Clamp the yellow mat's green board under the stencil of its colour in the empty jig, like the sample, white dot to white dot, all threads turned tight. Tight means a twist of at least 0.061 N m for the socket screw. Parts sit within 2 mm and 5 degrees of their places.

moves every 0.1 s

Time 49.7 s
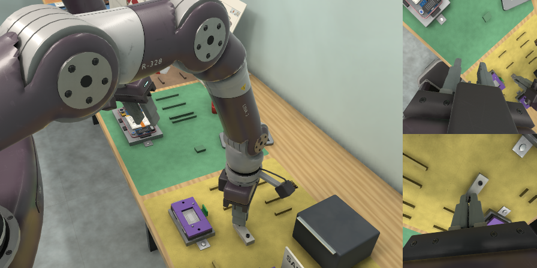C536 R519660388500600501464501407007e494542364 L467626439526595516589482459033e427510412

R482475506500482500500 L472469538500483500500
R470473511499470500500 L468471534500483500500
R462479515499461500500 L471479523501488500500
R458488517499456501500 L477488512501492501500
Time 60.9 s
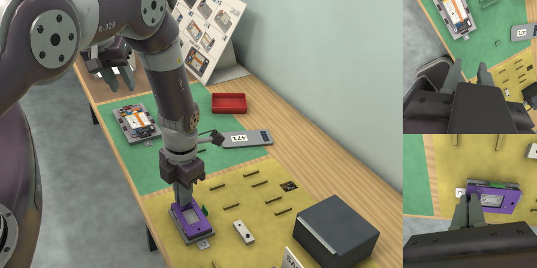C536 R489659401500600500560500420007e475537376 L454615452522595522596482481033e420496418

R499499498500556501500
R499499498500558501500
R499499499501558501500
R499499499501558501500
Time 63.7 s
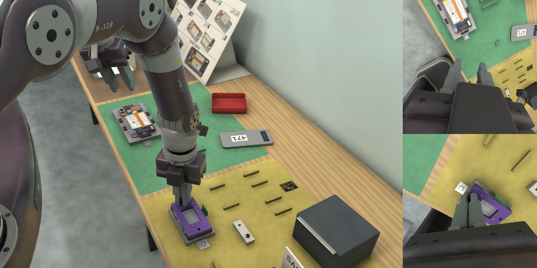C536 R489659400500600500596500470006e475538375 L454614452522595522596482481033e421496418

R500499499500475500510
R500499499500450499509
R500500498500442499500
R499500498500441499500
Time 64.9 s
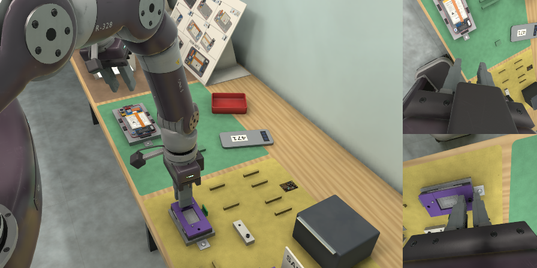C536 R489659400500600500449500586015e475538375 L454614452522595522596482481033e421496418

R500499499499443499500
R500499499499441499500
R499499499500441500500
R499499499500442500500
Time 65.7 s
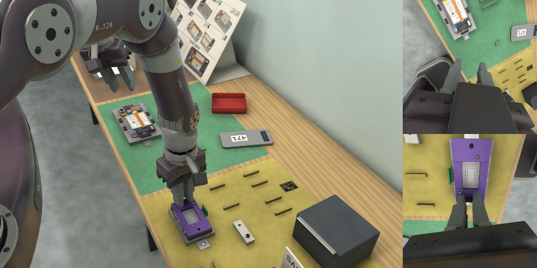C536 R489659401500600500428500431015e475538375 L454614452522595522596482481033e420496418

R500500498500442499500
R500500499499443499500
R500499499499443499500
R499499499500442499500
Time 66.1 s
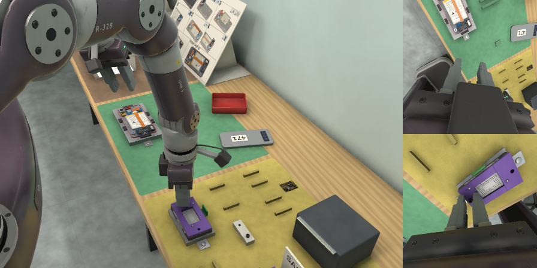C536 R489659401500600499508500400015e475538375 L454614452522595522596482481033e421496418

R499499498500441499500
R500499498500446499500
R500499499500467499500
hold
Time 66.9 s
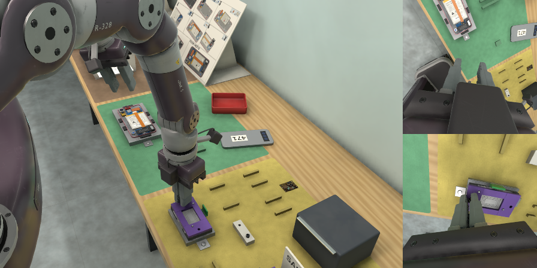C536 R489659401500600500574500433007e474538375 L454614452522595522596482481033e421496418

R500499499500505500500
R500499499501526500500
R500499499501547501500
R500500499501556501500
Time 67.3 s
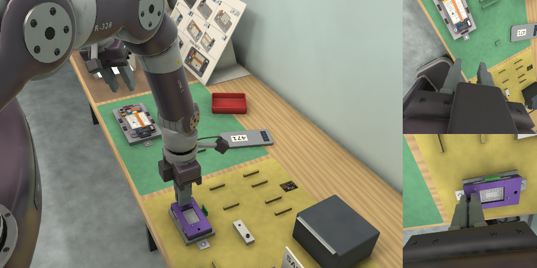C536 R489659401500600500534500406007e475538375 L454614452522595522596482481033e421496418

R500500499501558501500
R500500499501559501500
R500500499501558501500
R500500499500558501500
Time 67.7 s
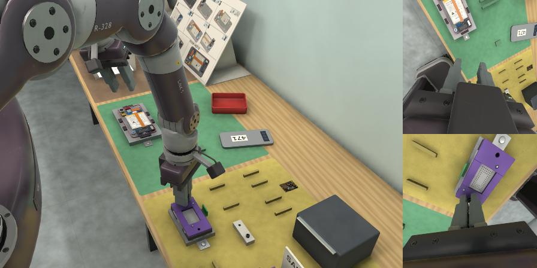C536 R489659400500600500447500415007e475538375 L454614452522595522596482481033e421496418

R500500499500558501500
R500500499501558500500
R500500499501558500500
R500500500501557501500
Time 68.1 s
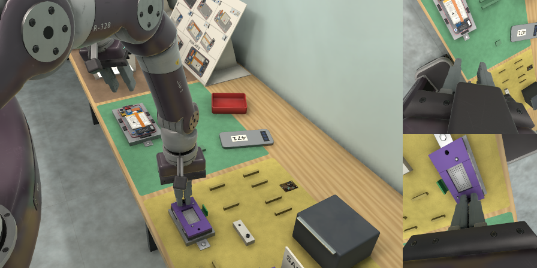C536 R489659400500600499401500488007e474538375 L454614452522595522596482481033e421496418

R500500500501558501500
R500500500501558501500
R500500500501559501500
R500500500501558500500
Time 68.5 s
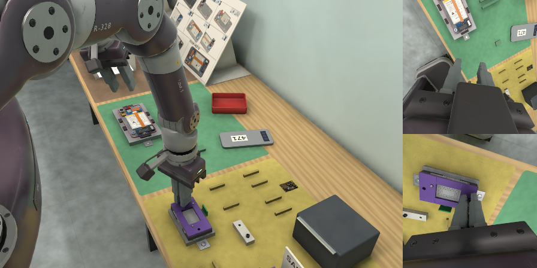C536 R489659400499600499429500571007e474539375 L454614452522595522596482481033e421496418

R501500500501559500500
R501500499502558501500
R501500499502558500500
R501500499501558500500
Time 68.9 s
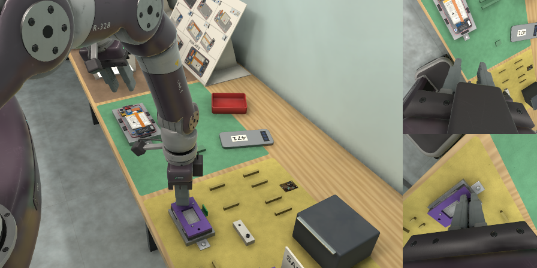C536 R489659400500600500511500599007e474538375 L454614452522595522596482481033e421496418

R501500499501557501500
R501500499501558501500
R501500499501558500500e501500502
R501500499501558500500
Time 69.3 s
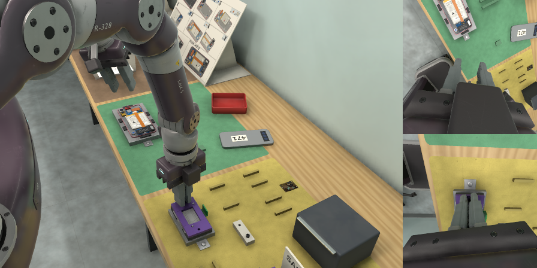C536 R489659401499600500585501553007e475538375 L454614452522595522596482481033e421496418

R500500499501558500500
R500500498500557500500
R500500498500553501500
R500500498501533500500
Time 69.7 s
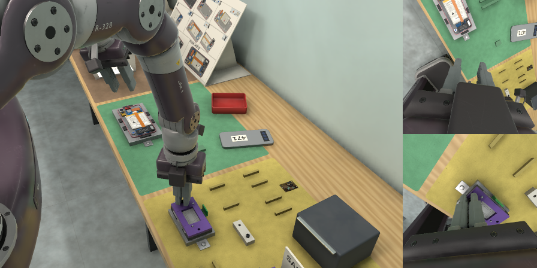C536 R489659401499600500597501475007e475538375 L454615452522595522596482481033e421496418

R500500498500511499500
R500500498500502500500
hold
hold
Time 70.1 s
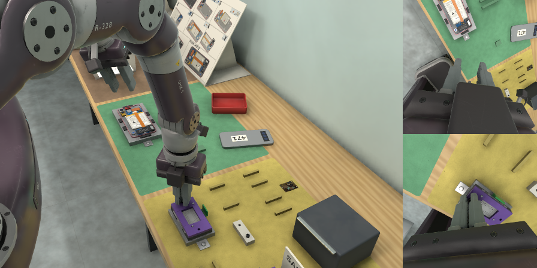C536 R489659401499600500595501470007e475538375 L454615452522595522596482481033e421496418

R500499499500500500500
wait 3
R500499499500474499510
R500499498499449498508
R500500498499442499500
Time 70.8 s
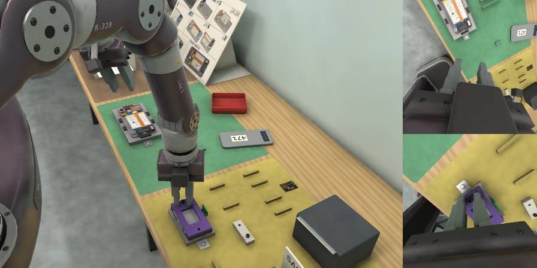C536 R489659400500600500600500508015e474538375 L454614452522595522596482481033e421496418

R499500499499442499500
R500499499500442499500
R500499499500442499500
R499499499499443499500
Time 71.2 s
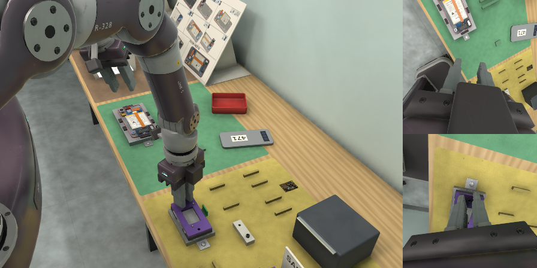C536 R489659400500600500556500583015e475538375 L454614452522595522596482481033e420496418

R499499499499442499500
R500499499499441500500
R500499499499443500500
R500499499500443499500
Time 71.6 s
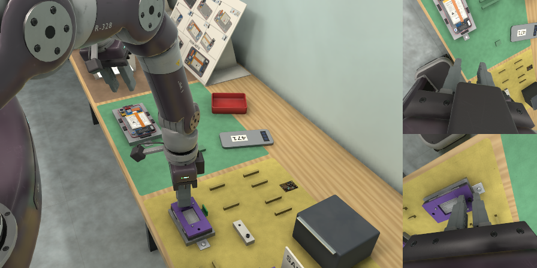C536 R489659401500600500470500595015e475539375 L454614452522595522596482481033e421496418

R499499499500442499500
R499499498499442499500
R499500498499441499500
R500500499500442499500
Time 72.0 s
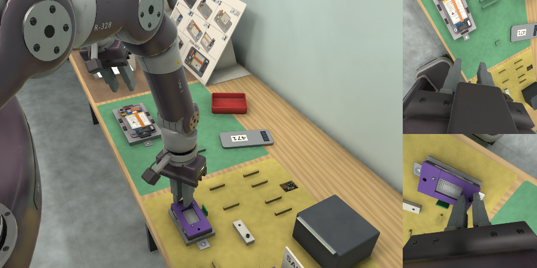C536 R489659400500600500407500536015e474538375 L454614452522595522596482481033e420496418

R500499499500442499500
R500499499499442499500
R499499499499443499500
R499499499500442499500
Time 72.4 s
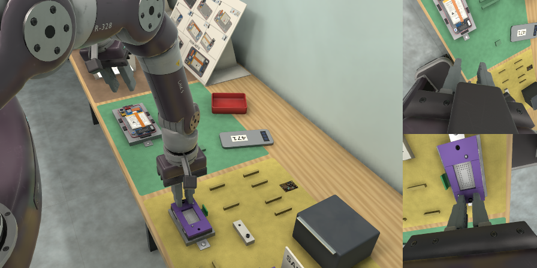C536 R489659401500600500414500449015e474539375 L454614452522595522596482481033e421496418

R500499498500442499500
R500499498499442499500
R500499499499443499500
R499499499500442499500
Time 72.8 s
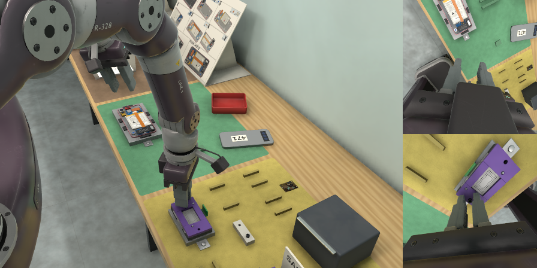C536 R489659400500600499485499401015e474539375 L454614452522595522596482481033e421496418

R499499499500441499500
R500499499500442499500
R500499499500447499500
R500499499500467499500
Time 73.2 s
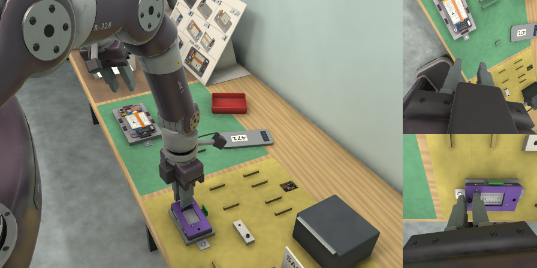C536 R489659400500600500567500426015e474538375 L454614452522595522596482481033e421496418

R499499499500489500500
hold
R500500499
R500500499500501500485
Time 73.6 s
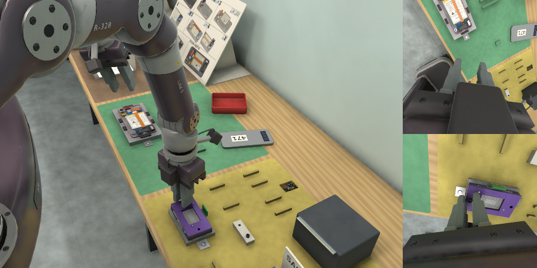C536 R489659401500600500574500433015e474539375 L454614452522595522596482481033e421496418

hold
R500499499501505500500
R500499498501526500500
R500499498500547500500
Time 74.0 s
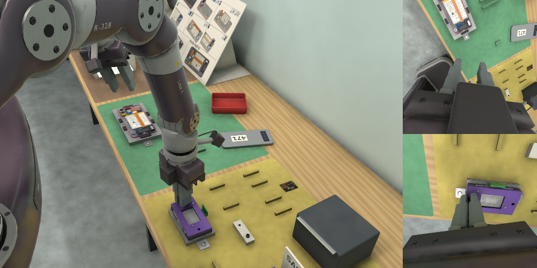C536 R489659401500600500561500421006e474539374 L454614452522595522596482481033e421496418

R500499499500556501500
R499499499501558501500
R499499499501558501500
R499499499501557501500
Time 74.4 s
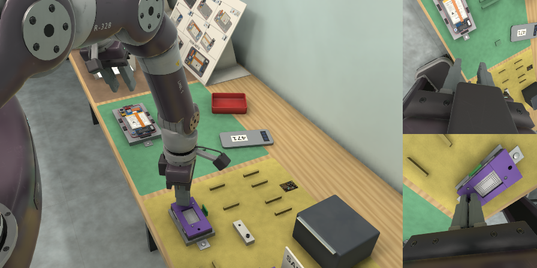C536 R489659400500600500477500403006e474539374 L454614452522595522596482481033e421496418

R499499499501558501500
R500499499501558501500
R500499499501558501500
R500499500501559501500
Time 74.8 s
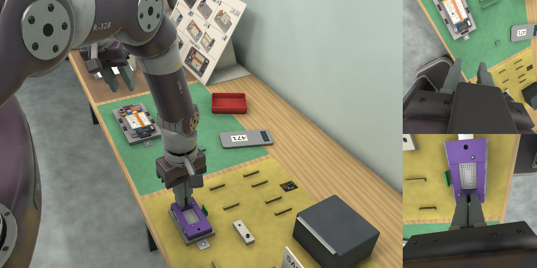C536 R489659400500600500410500456006e474539374 L454614452522595522596482481033e420496418

R500499500501559501500
R500499500501558501500
R500499500501557501500
R500499500501558501500
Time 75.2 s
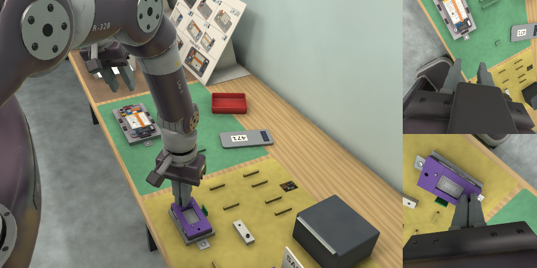C536 R489659400500600499410500544006e474539374 L454615452522595522596482481033e421496418

R500499500501558501500
R501499500502559500500
R501499500502558500500
R501499499501557501500
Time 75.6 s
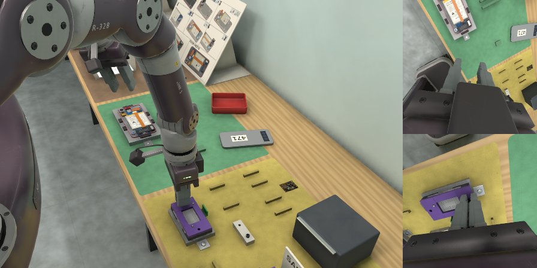C536 R489659400500600500479500598006e474539374 L454614452522595522596482481033e421496418

R501498499501557501500
R501498499501558500500
R501498499501558500500
R501498499501558500500
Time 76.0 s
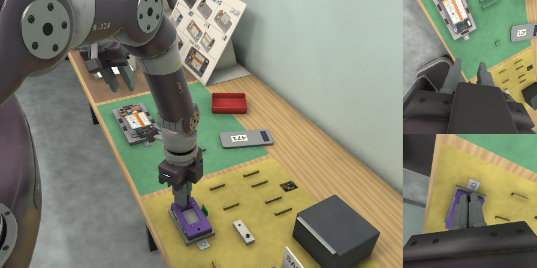C536 R489659401499600500563501578006e474539374 L454615452522595522596482481033e421496418

R501498499501558500500
R501498499501558500500
R500498498501558500500
R500498498501554500500
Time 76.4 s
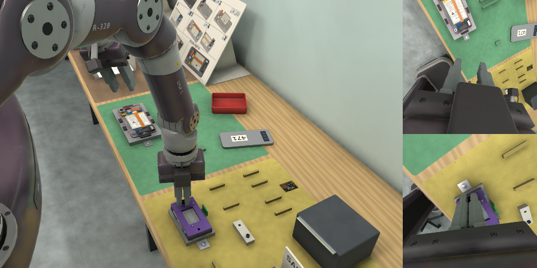C536 R489659401500600500600500500006e474539374 L454615452522595522596482481033e421496418

R500498498501533500500e502499502
R500498498500511500500
hold
hold
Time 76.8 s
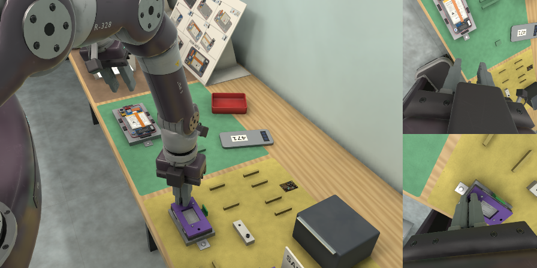C536 R489659401500600500595500470006e474539375 L454615452522595522596482481033e421496418

R500498498500474500510
R500498498499449499509
R500499498499441499500
R499500499499442499500
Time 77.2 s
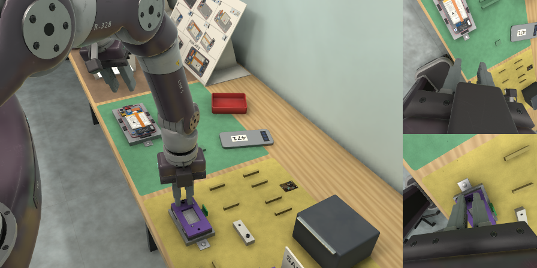C536 R489659400500600500595500530015e474538375 L454614452522595522596482481033e421496418

R499499499500442499500
R500499499500442499500
R500499499499443499500
R500499499499442499500
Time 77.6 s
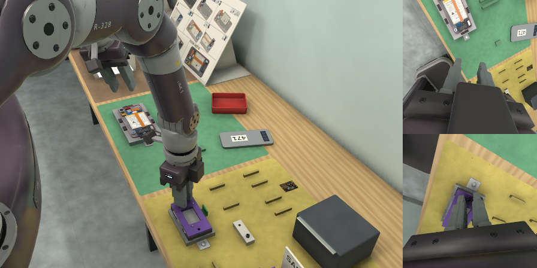C536 R489659400500600500536500593015e474538375 L454614452522595522596482481033e421496418

R499499499499442499500
R499499499499441499500
R500499499499441499500
R500499499500442500500
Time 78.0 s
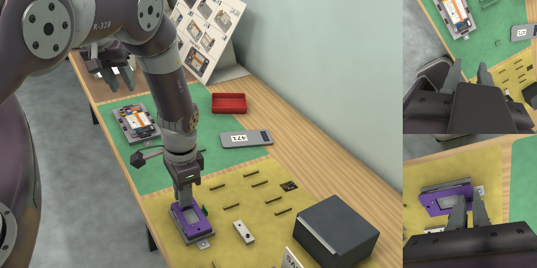C536 R489659401500600500449500586015e474538375 L454614452522595522596482481033e421496418

R500499498500443500500
R500499498499442499500
R499499499499442498500
R499500499500442499500
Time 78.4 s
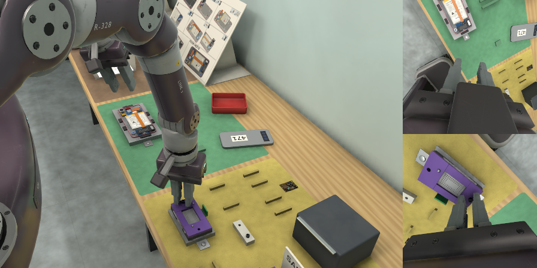C536 R489659400500600500401500514015e474538375 L454614452522595522596482481033e421496418

R499499499499442499500
R500499499499442499500
R500499499500443499500
R500499499500442499500
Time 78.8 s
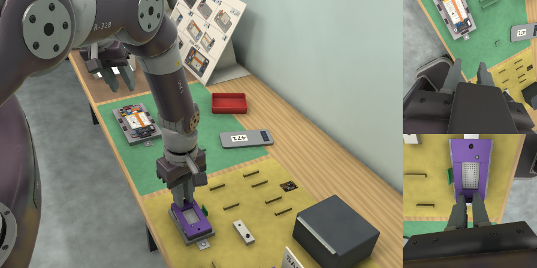C536 R489659401500600500427500431015e474539374 L454614452522595522596482481033e421496418

R500499499500442499500
R499499499499442499500
R499499499499442499500
R500499499500442499500
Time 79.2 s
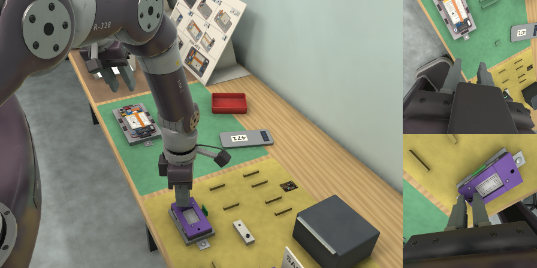C536 R489659401500600499509499400015e474539375 L454614452522595522596482481033e421496418

R500499499500443499500
R500499498500447499500
R500500498500467499500
R499500499500488500500
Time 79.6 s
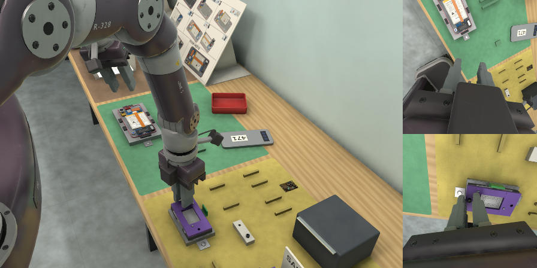C536 R489659400500600500573500432015e474539374 L454614452522595522596482481033e421496418

R499499499
hold
R500499499500501500485
hold
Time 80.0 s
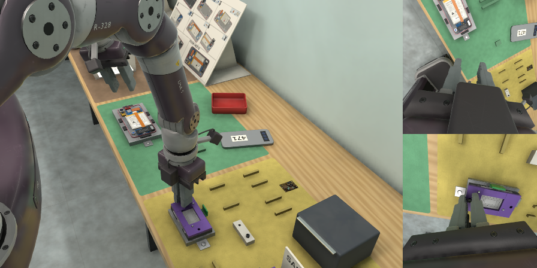C536 R489659401500600500574500433007e474539374 L454614452522595522596482481033e421496418

R500499499501505500500
R500499499501525500500
R500499499500547500500
R500499499500556501500
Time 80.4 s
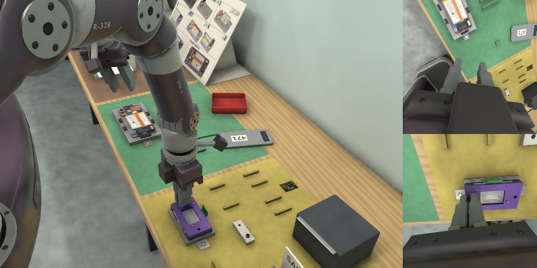C536 R489659400500600500543500410007e474539374 L454614452522595522596482481033e421496418

R500499499501558501500
R500499499501558500500
R500499499501558500500
R500499499501558501500
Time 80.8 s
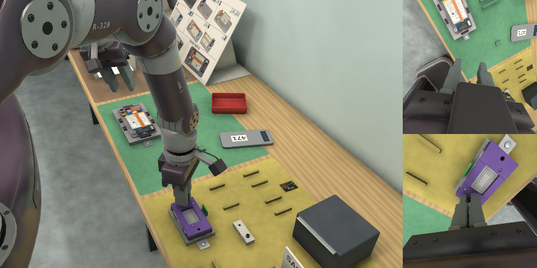C536 R489659400500600500457500410007e474539374 L454614452522595522596482481033e421496418

R500499499501558501500
R500499499501558501500
R500499499501558501500
R500499499501558501500
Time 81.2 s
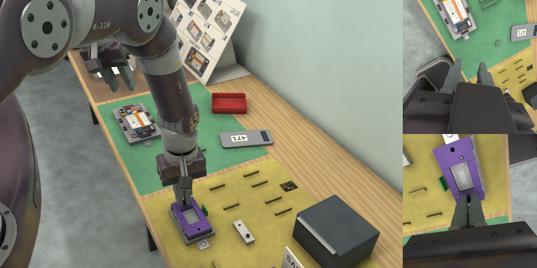C536 R489659400500600500403500478007e474539374 L454614452522595522596482481033e421496418

R500499499501558501500
R500499499501559501500
R500499499501558501500
R500499498501558501500
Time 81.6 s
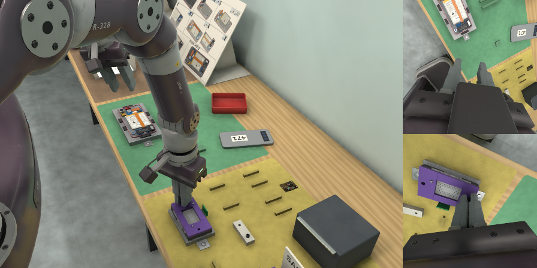C536 R489659401500600500422500563007e474539374 L454615452522595522596482481033e421496418

R499499498500557501500
R499499498500558501500
R499499499501558501500
R500499499501559501500
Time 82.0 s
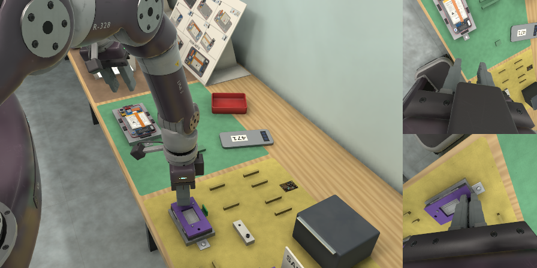C536 R489659400500600500500500600007e474539374 L454615452522595522596482481033e421496418

R500499499501558501500
R500499499501559500500
R500499499501558500500
R501499499501558500500
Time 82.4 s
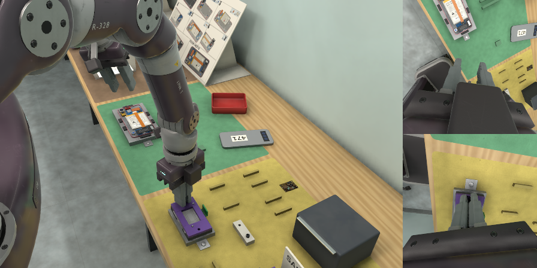C536 R489659401500600500578500562007e474539374 L454614452522595522596482481033e421496418

R500499499501554501500e502498503 Le499500500
R500499498501534500500
hold
hold
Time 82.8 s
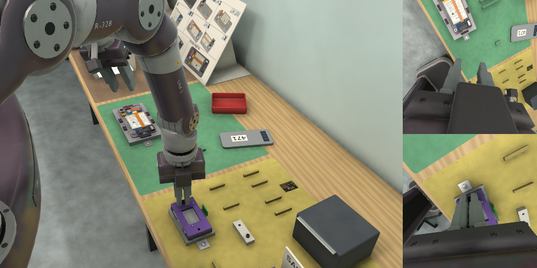C536 R489659401500600501599500515007e475538375 L454615452522595522596482481033e421496418

R500499497499500500500
hold
hold
R500499497500512500500
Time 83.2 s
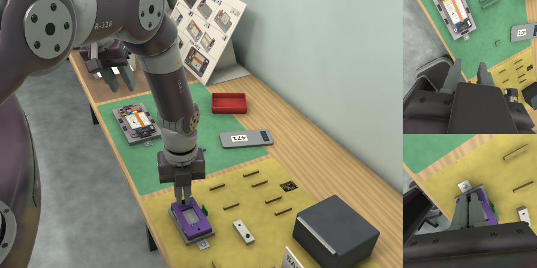C536 R489659401500600500599500515007e475538375 L454615452522595522596482481033e421496418

R500499497500525500500
R500499497500528500500
R500499498500526500500
R500499498500517500500
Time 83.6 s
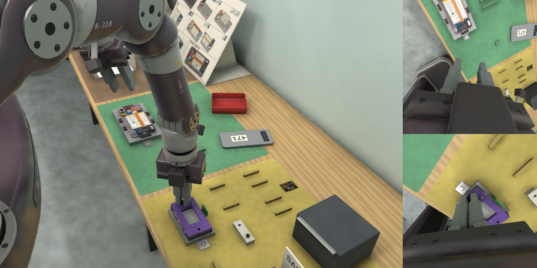C536 R489659401500600500597500475007e475538375 L454615452522595522596482481033e421496417

hold
R500499499500498500500
hold
hold
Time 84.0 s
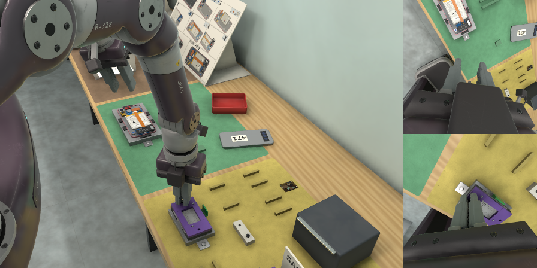C536 R489659401499600500596501472006e475538375 L454614452522595522596482481033e421496418

hold
hold
R500499499500500500518
hold
hold
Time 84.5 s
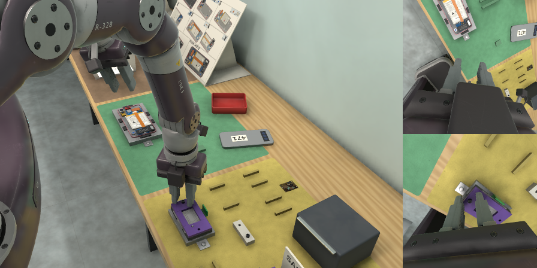C536 R489659401499600500596501472024e475538375 L454615452522595522596482481033e421496418

hold
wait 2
R499496499
R500492498500499500500
R502487497500494500500
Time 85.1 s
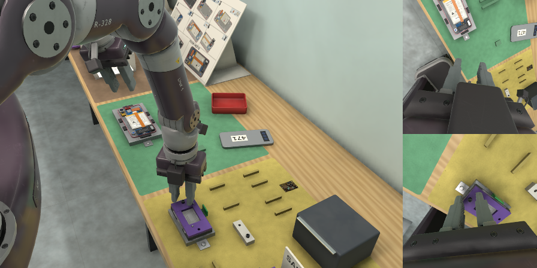C536 R489658401500600500596500473024e475537375 L454614452522595522596482481033e420496418

R505484495500486499500
R511485492500472499500
R516488489500458499500
R519492487499451499500
